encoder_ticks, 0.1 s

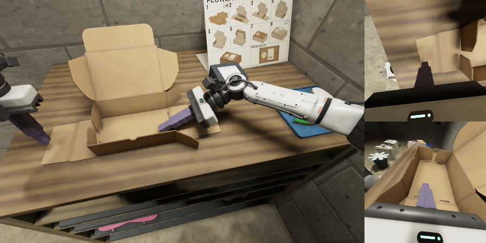R joints 67 31 -84 78 -47 53 -81, 478 40 839, -16 86 -48, 98 19 2, 0. L joints 106 68 -109 101 97 -86 39, 433 379 867, -4 -2 -100, 13 -99 2, 0. Torso joints 299. Base. Head -3 50. Camera 144 -4 1264, 64 -3 -76, -5 -100 0
2816,2402,1091,2931,1518,2656,1124,0,3250,2826,804,3195,3151,1075,2488,0,299,0,0,2048,2013,2617

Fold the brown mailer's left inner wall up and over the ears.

2815,2392,1067,2917,1495,2655,1134,0,3237,2842,809,3134,3145,1061,2384,0,298,0,0,2048,2015,2617
